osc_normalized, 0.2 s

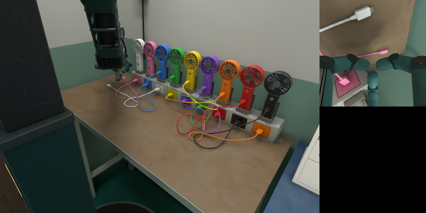R 404 388 58, 42 37 -83, 61 56 56, 14, tips 0 -15 136, 13 8 136, -14 8 136. Base. Camera -181 -419 439, 64 58 -50, 68 -73 1

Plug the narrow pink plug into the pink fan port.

[0.102, 0.044, -0.012, -0.035, 0.042, 0.128, 0.81, 0.000, 0.000, 0.000, 0.000, 0.000, 0.000, 0.000, 0.000, 0.000, 0.000, 0.000, 0.000]
